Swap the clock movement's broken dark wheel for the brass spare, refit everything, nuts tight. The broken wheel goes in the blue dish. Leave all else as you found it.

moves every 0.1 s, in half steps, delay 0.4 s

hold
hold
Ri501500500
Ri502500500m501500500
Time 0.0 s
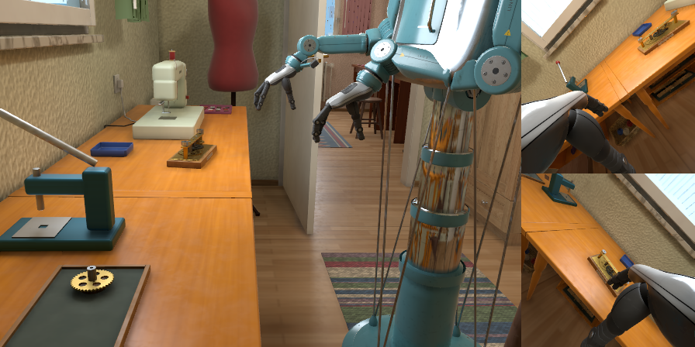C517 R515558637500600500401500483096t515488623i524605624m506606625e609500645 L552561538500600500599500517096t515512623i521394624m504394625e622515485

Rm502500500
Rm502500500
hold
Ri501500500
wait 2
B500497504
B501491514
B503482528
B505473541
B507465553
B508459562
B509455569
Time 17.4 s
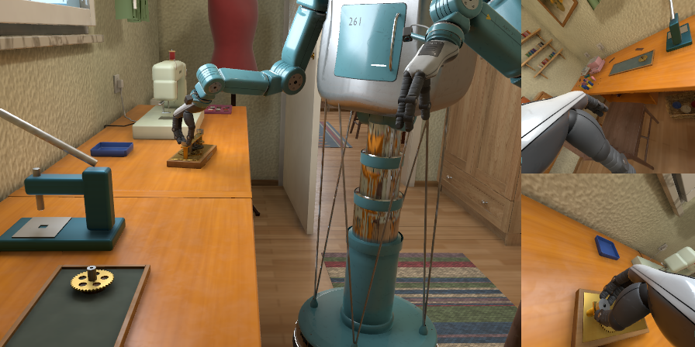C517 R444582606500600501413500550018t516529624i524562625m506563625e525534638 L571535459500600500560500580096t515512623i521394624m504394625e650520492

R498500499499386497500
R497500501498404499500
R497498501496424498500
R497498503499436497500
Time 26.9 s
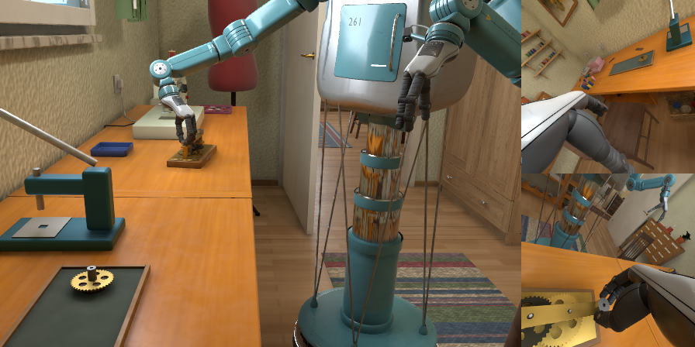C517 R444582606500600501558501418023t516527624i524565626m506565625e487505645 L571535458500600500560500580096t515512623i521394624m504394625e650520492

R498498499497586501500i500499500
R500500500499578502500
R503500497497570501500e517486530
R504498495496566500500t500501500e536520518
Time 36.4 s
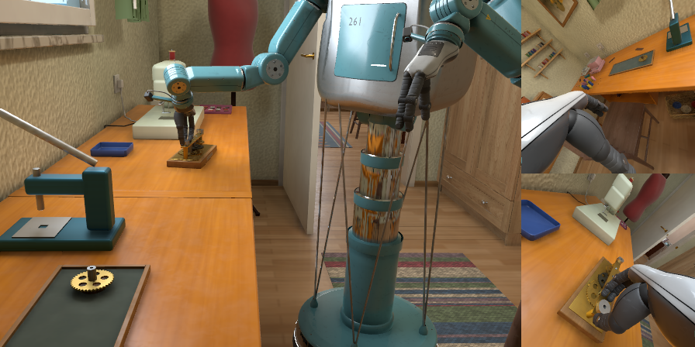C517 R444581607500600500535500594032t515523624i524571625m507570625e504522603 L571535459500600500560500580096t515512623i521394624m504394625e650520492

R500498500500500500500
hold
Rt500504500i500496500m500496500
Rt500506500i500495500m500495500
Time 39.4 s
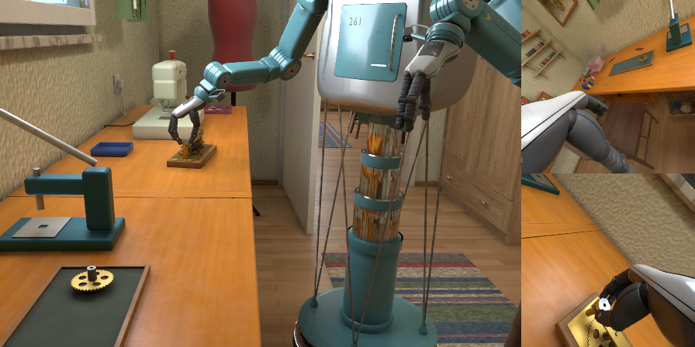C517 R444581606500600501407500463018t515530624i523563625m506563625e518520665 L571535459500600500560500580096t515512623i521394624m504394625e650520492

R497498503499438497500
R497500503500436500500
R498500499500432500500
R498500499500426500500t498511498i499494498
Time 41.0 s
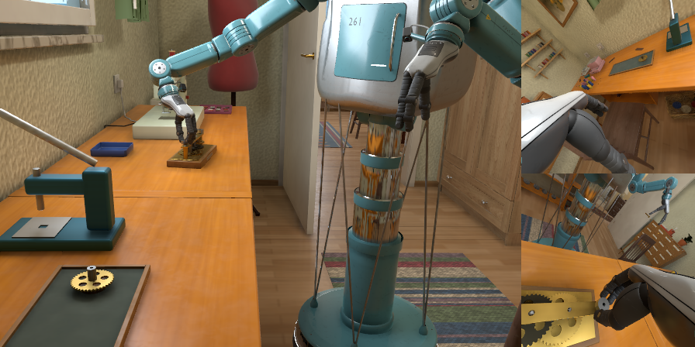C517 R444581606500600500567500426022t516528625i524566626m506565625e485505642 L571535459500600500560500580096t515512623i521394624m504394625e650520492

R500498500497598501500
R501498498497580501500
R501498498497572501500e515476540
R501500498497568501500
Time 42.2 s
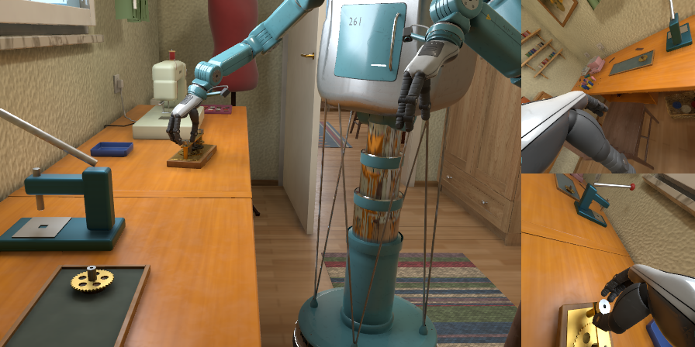C517 R444581606501600500416500445033t515523625i524571626m506570625e510510671 L571535459500600500560500580096t515512623i521394624m504394625e650520492

R501500498502616501500
R502502496502616501500
R502502496503616499500e470512366
R502500496503616499500
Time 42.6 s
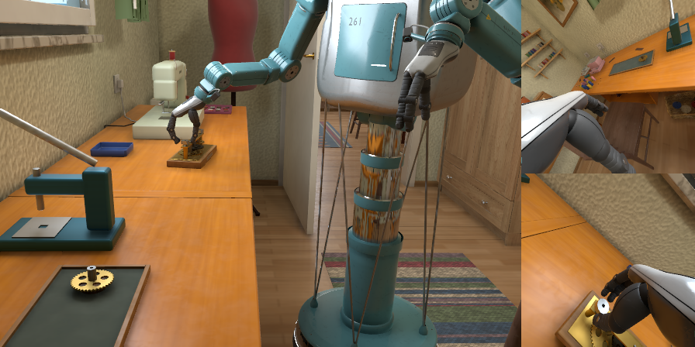C517 R444581607500600499403500524033t515523625i524571626m506570625e523530650 L571535459500600500560500580096t515512623i521394624m504394625e650520492

R500500496503616499500
R500500496501616498500
R502498495501610498500
R502498495501574498500
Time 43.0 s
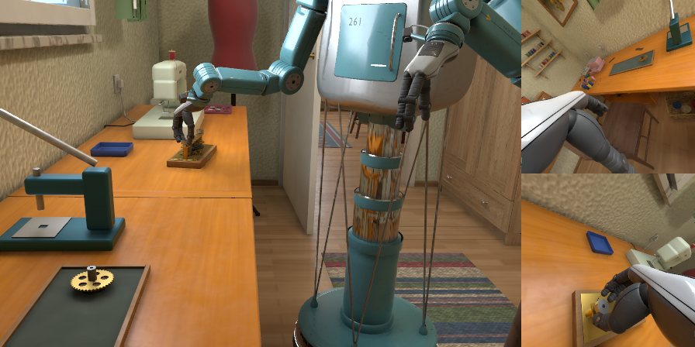C517 R444581607499600500452500588033t515523625i524571626m506570625e519533623 L571535459500600500560500580096t515512623i521394624m504394625e650520492

hold
R501500498500506500500
hold
hold
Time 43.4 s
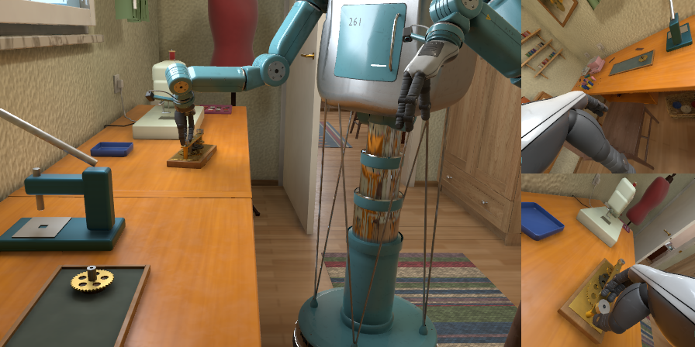C517 R444581607500600500522500597033t515522625i524571626m506570625e507525606 L571535458500600500560500580096t515512623i521394624m504394625e650520492

Rt500507500i500494500m501496500
hold
Ri500493500m500495500
Rt500505499i500493499m500495500
Rt500500499i500493499m500495500
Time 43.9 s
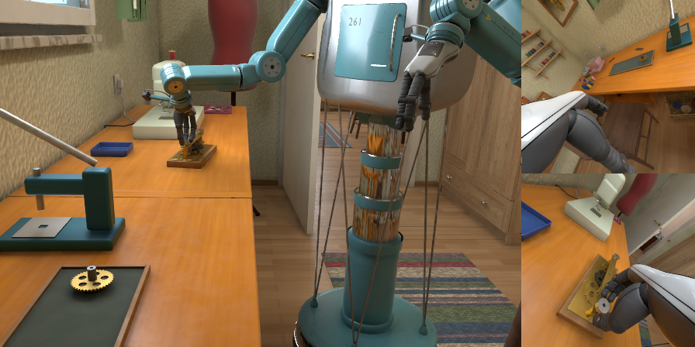C517 R444581606500600500525500597033t515523625i524571626m506570625e506524605 L571535459500600500560500580096t515512623i521394624m504394625e650520492

Ri500499500m500495500
Rt500505499i499497499m500499499
Rt501511498i498495499m500498499
Rt501513497i499494498m500497498
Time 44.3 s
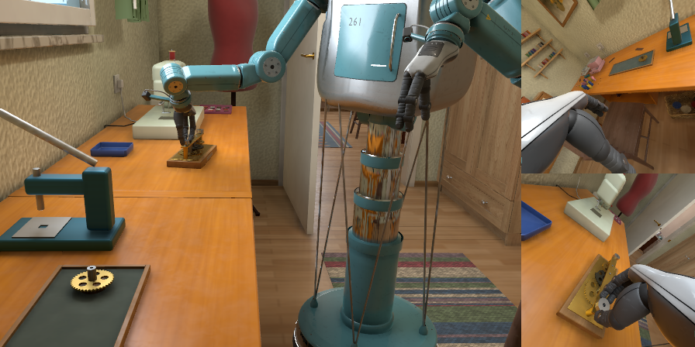C517 R444581606500600500525500597021t515529625i524564626m506565625e506524605 L571535459500600500560500580096t515512623i521394624m504394625e650520492

Rt501510498
R499500502500478500500t501508498
R499500502500436500500e543536546
R499500502500402500500t501509498
R499500502500386500500t501510497
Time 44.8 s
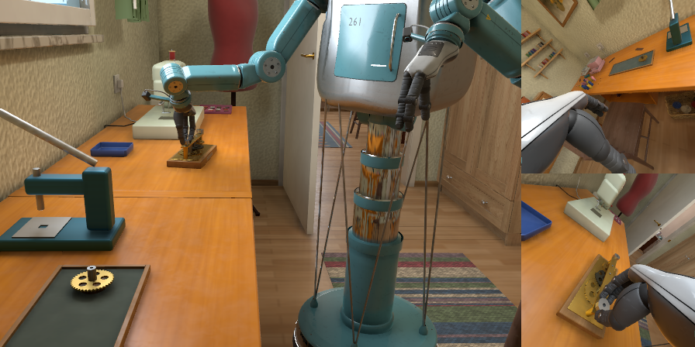C517 R444581606500600500525500597019t515530624i524563626m507564625e506524605 L571535459500600500560500580096t515512623i521394624m504394625e650520492

R500500500500384500500t501512497m499496498e558528611
R500500500500384500500t501513496i498493498
R499500502500384500500
R499500502500384500500e515478634
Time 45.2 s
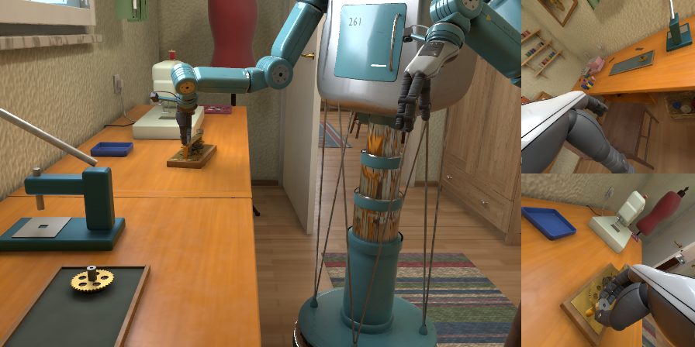C517 R444581606500600500476500597019t515529624i524562625m507563625e517532618 L571535459500600500560500580096t515512623i521394624m504394625e650520492

R499500502500384500500i499493498
R499500502498384499500
R499500502498384499500
R498500499498384499500e423390604
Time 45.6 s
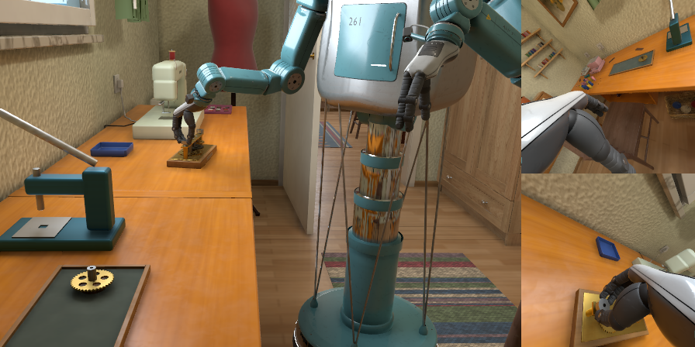C517 R444581606500600501412500548018t515530624i524563625m506563624e524532644 L571535459500600500560500580096t515512623i521394624m504394625e650520492

R498500499499394497500
R499498502499416497500
R499498502498434499500t502510498i499495499
R497500501498440499500t502511497i499494498e446442498
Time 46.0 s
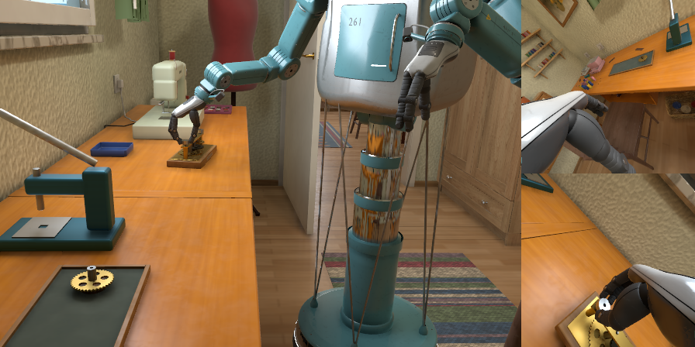C517 R444581606500600501405500468018t515530624i524563625m506563624e515516668 L571535459500600500560500580096t515512623i521394624m504394625e650520492

R497500503500440500500
R497500503500440500500
R497500501499438497500t501513497i499493498
R498500499499434497500t500512497i499492498
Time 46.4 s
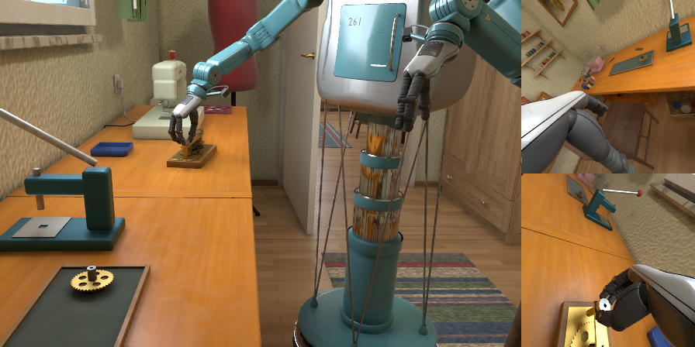C517 R444581606500600501439501420018t514529624i524562626m506563624e500498672 L571535459500600500560500580096t515512623i521394624m504394625e650520492

R498500499500418500500
R500500500500398500500
R501500498501386498500
R501500498501388498500
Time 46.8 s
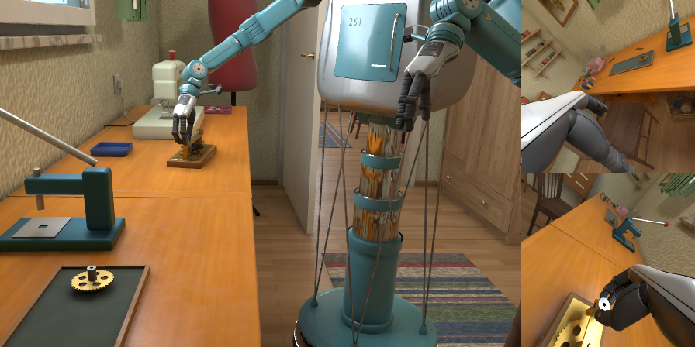C517 R444581607500600501479501402018t516530624i524563626m506563624e496501667 L571535459500600500560500580096t515512623i521394624m504394625e650520492

R501498498501426498500
R501498498501468498500
R501498498
R501496498
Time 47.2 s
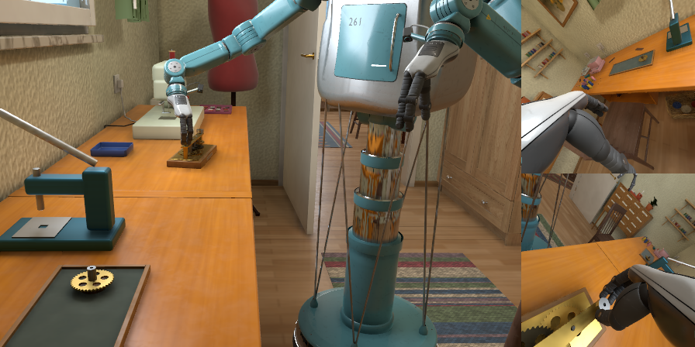C517 R444581607499600500548501412018t515530624i525563626m506563624e487505647 L571535459500600500560500580096t515512623i521394624m504394625e650520492

R501496498
R501496498
R500496500
hold
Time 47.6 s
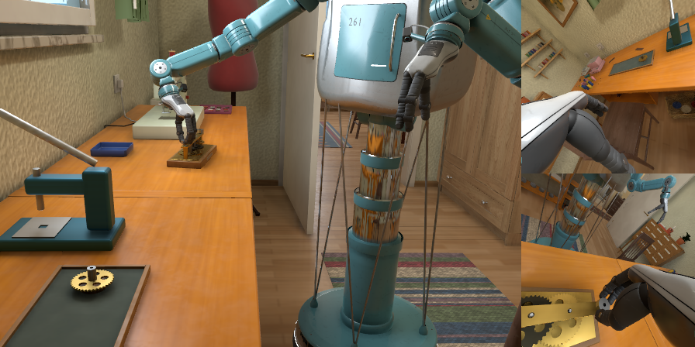C517 R444581607499600500567500426018t515530624i525563626m506564624e485504642 L571535459500600500560500580096t515512623i521394624m504394625e650520492

hold
hold
R501486498
R501474498500502500500
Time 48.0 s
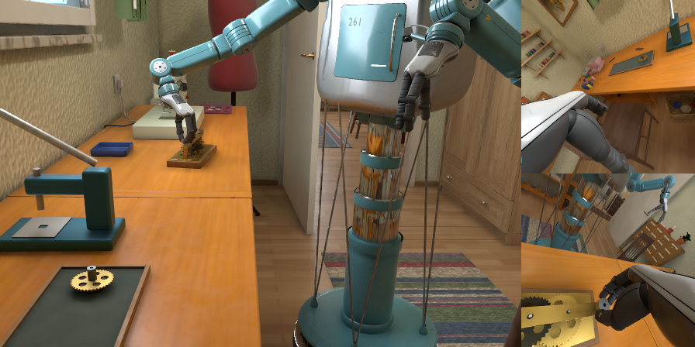C517 R444580607500600500567500426018t515530624i525563626m506564624e485504643 L571535459500600500560500580096t515512623i521394624m504394625e650520492

R498470495500514500500
R492474488500532500500
R486484478500552500500
R481494470500568500500
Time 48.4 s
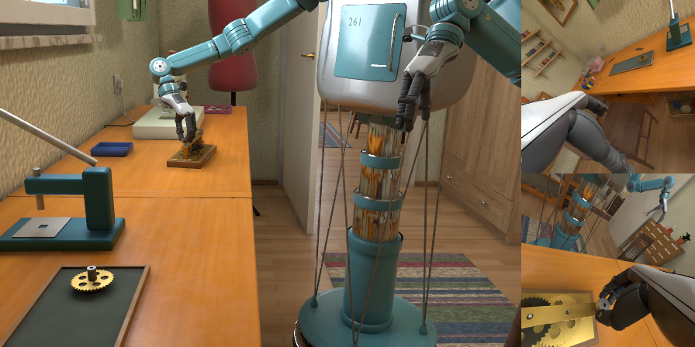C517 R444578606500600500567500426018t515530624i525563626m506564624e485503645 L571535459500600500560500580096t515512623i521394624m504394625e650520492

R478500466500578500500e519498541
R478500466500582500500
R478500466497582501500
R477500463497580501500
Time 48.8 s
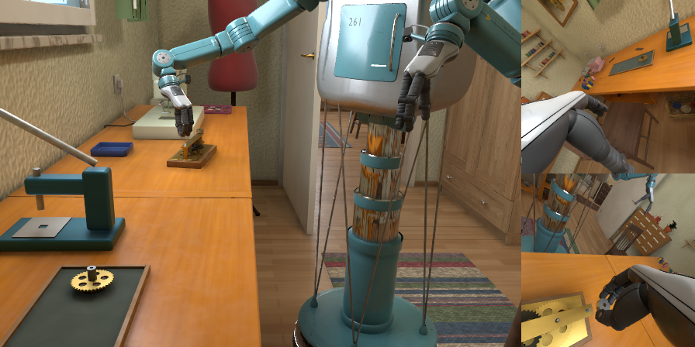C517 R442574603500600501545501410018t515530624i525562626m506564624e488503652 L571535459500600500560500580096t515512623i521394624m504394625e650520492

R477500463499580502500
R479500464499580502500e514512504
R481500465499580502500i498492497e520532489
R479500464499580502500e521548472
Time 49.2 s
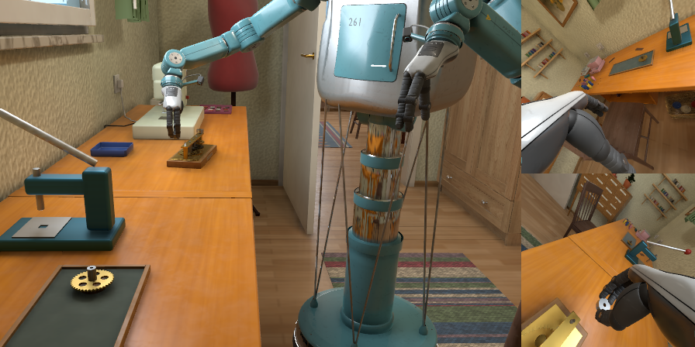C517 R437574596500600501488501401018t515530624i525562626m506564624e492502659 L571535459500600500560500580096t515512623i521394624m504394625e650520492

R477500463499580502500
R474500464501580503500
R474500464501582503500
R476506465501582503500
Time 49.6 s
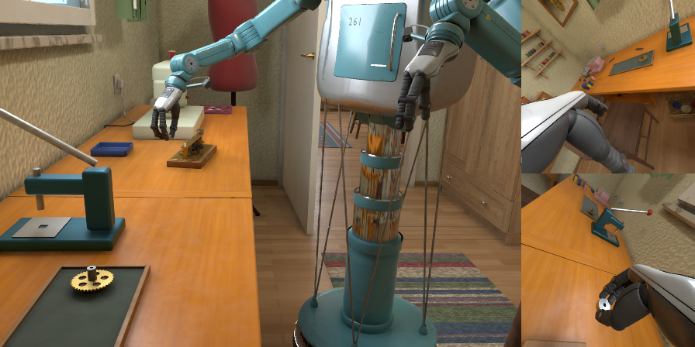C517 R433574588501600501437501423018t515530624i524562625m506564624e495507657 L571535459500600500560500580096t515512623i521394624m504394625e650520492

R481532470501572503500
R483562475502560501500
R491586485504536502500
R499592493504514502500
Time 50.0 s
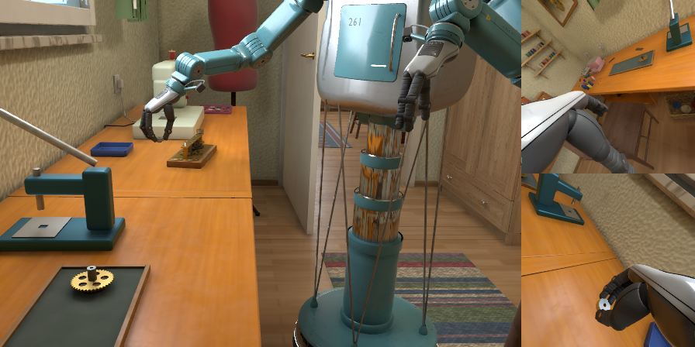C517 R428574581501600499405500469018t514530624i524562625m506564624e499519642 L571535459500600500560500580096t515512623i521394624m504394625e650520492

R503578499
R502556501
R502536501
R500522500
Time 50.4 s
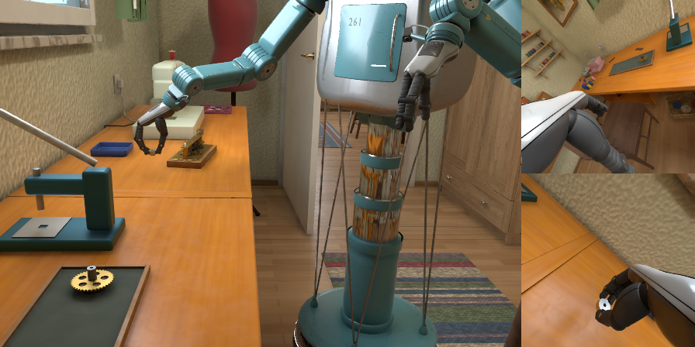C517 R425587577500600500400500504018t514530624i524562625m506564624e501524626 L571535458500600500560500580096t515512623i521394624m504394625e650520492

R500510500500500500500
hold
hold
hold
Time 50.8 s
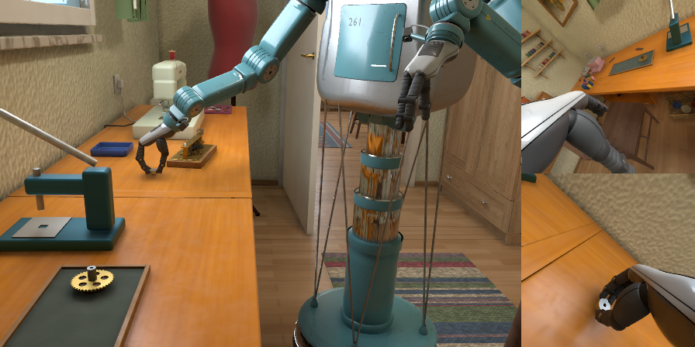C517 R425598577500600500400500504018t514530624i524562625m506564624e502524621 L571535459500600500560500580096t515512623i521394624m504394625e650520492

Rt502509498i498493498m501497499
Rt501504499i499497499m500499499
Rt500499500i500501500m500501500
Rt500499500
